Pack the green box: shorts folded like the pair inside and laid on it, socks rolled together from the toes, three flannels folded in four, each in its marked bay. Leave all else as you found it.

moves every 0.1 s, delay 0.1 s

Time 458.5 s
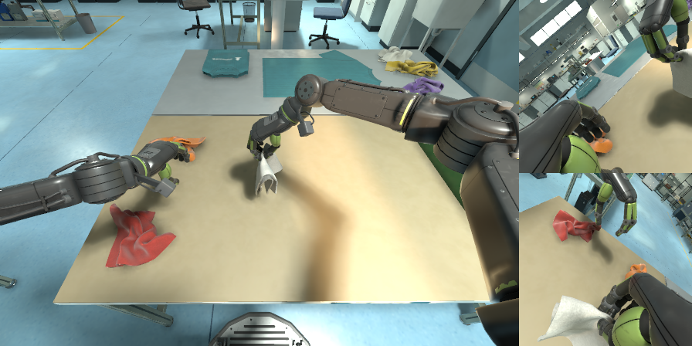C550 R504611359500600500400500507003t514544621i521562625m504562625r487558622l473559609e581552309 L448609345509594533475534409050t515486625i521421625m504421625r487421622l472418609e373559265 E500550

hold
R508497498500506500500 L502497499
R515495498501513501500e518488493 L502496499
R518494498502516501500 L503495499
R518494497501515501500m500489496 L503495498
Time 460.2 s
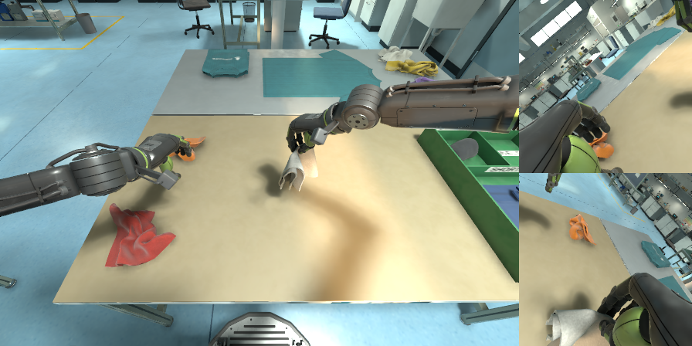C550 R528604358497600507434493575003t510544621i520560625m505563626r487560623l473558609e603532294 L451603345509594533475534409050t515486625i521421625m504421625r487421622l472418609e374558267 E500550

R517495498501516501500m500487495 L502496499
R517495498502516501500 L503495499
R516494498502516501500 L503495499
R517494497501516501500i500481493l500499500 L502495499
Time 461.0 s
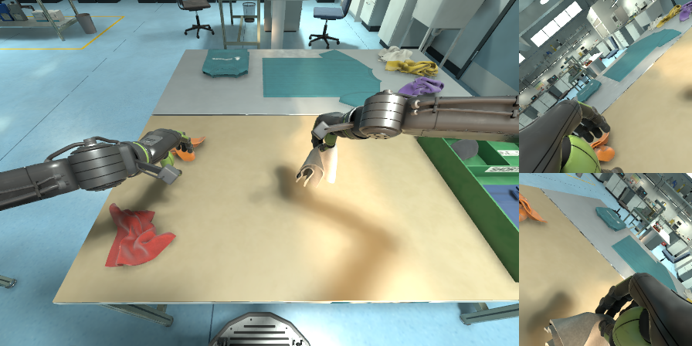C550 R543600358498599512475488596002t510543621i523559625m504563626r488557622l472557609e611533287 L452600345509594533475534409050t515486625i521421625m504421625r487421622l472418609e374557269 E500550

R517495498501515501500t509529485l500499500e503497496 L502495499
R515495498501514500500 L502495499
R510497498501509500500
Ri497481492m501486494
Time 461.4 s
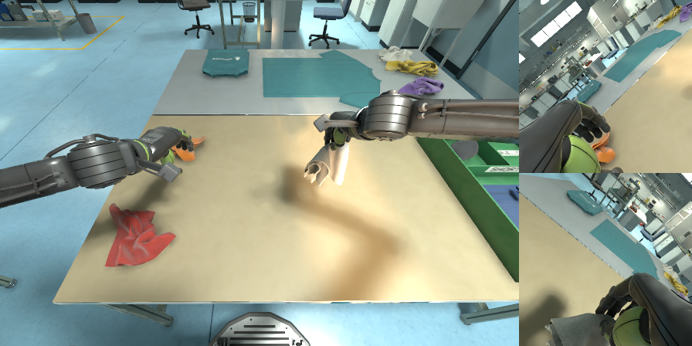C550 R549599357500599513498487599002t509544621i523559625m504563626r487557622l472556609e613533285 L453598345509594533475534409050t515486625i521421625m504421625r487421622l472418609e375557269 E500550

hold
hold
hold
hold
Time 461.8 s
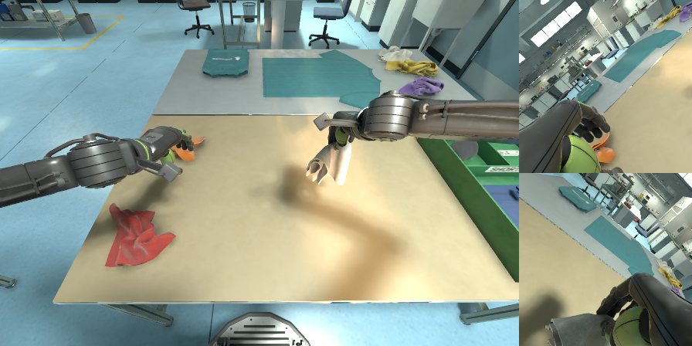C550 R550598357500599514500486599002t509544621i521558625m504563626r487557622l472556609e613533285 L453598345509594533475534409050t515486625i521421625m504421625r487421622l472418609e375557269 E500550

R499499498 L500499498
hold
hold
hold
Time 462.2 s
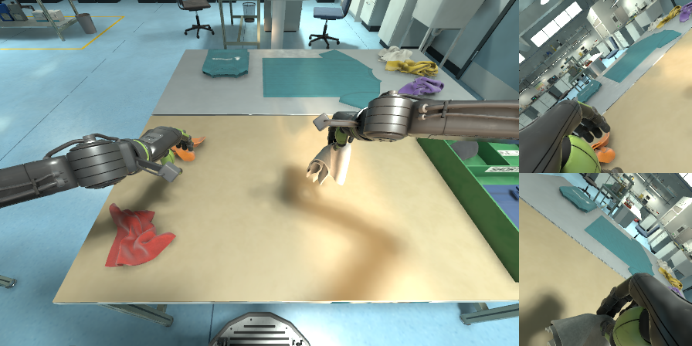C550 R550599357500599514500486599002t509544621i521558625m504563626r487557622l472556609e613533285 L453598345509594533475534409050t515486625i521421625m504421625r487421622l472418609e375557269 E500550

hold
hold
B500497500
B500492500
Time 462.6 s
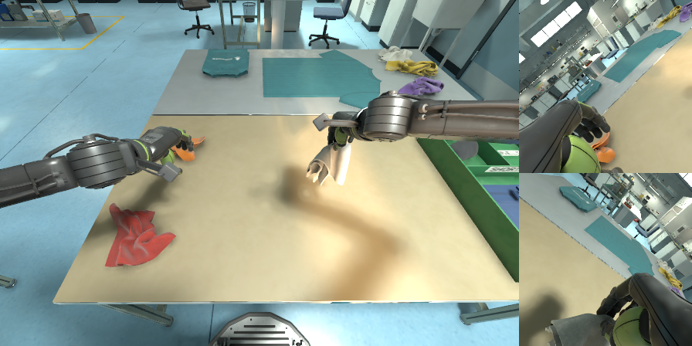C550 R550599357500599514500486599002t509544621i521558625m504563626r487557622l472556609e613533285 L453598345509594533475534409050t515486625i521421625m504421625r487421622l472418609e375557269 E500550

L501498499 B500486500
B500480500
B499475500
B499470501
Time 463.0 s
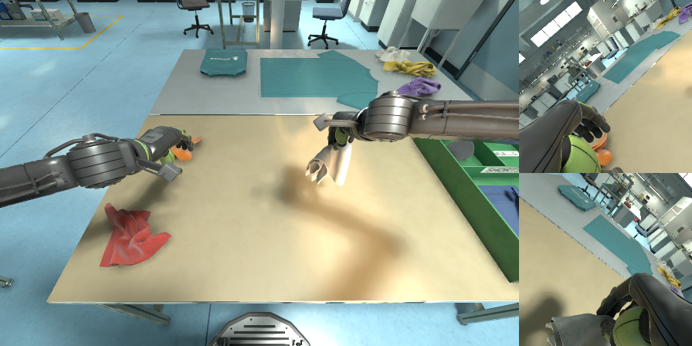C550 R551598357500599514500486599002t509544621i521558625m504563626r487557622l472556609e616533285 L453598345509594533476534409050t515486625i521421625m504421625r487421622l472418609e377557269 E500550

B499464501
B500459501
B500455500
B499451500
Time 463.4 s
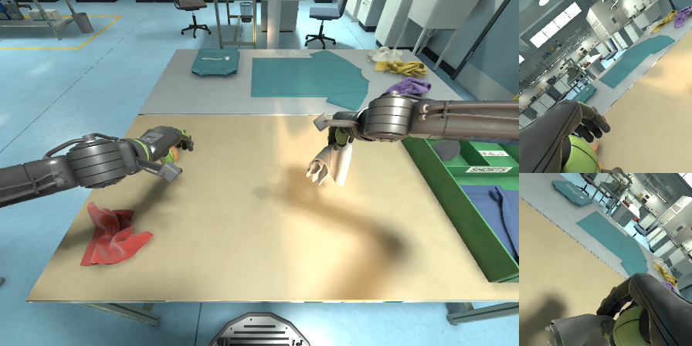C550 R550598357500599514500486599002t509544621i521558625m504563626r487557622l472556609e614533285 L453598345509594533475534409050t515486625i521421625m504421625r487421622l472418609e375557270 E500550

B499447501
B499443501
B499440501
B499438501
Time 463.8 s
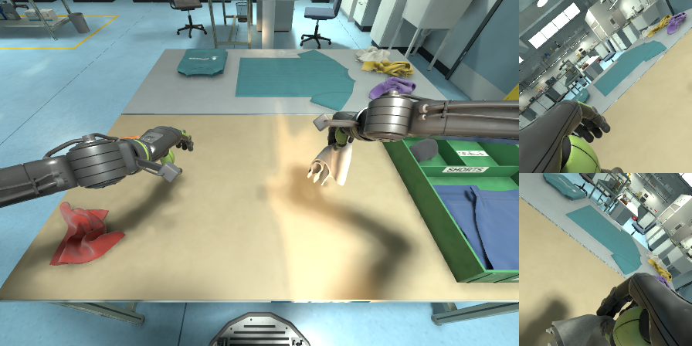C550 R550598357500599514500486599002t509544621i521558625m504563626r487557622l472556609e614533285 L453598345509594533475534409050t515486625i521421625m504421625r487421622l472418609e375556269 E500550

B499436501
B499434501
B499432501
B499431501
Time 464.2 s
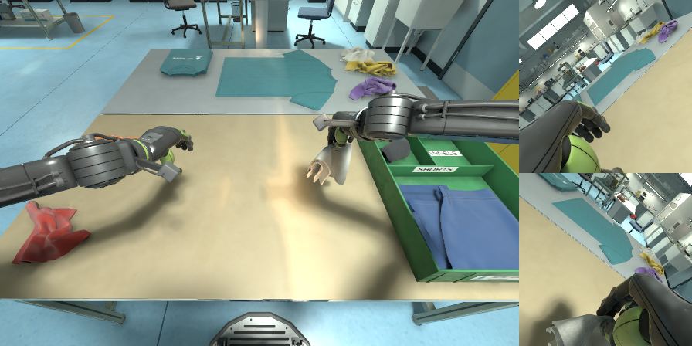C550 R550598357500599514500486599002t509544621i521558625m504563626r487557622l472556609e617533285 L453598345509594533475534409050t515486625i521421625m504421625r487421622l472418609e378557269 E500550

B499431500
B499432500
B499432501
B499433501
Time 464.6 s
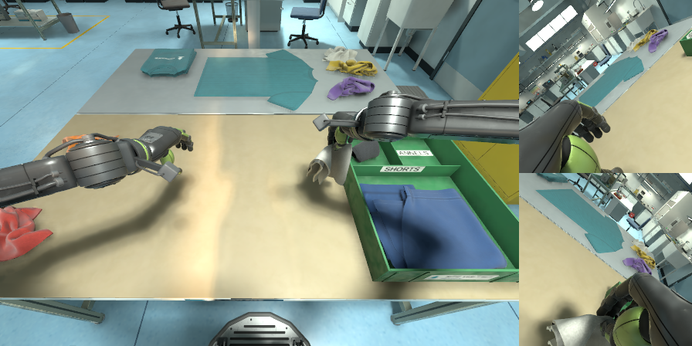C550 R550599357500599514500486599002t509544621i521558625m504563626r487557622l472556609e616533285 L453598345509594533475534409050t515486625i521421625m504421625r487421622l472418609e378557269 E500550

B499435501
B499438501
B499440501
B499443501
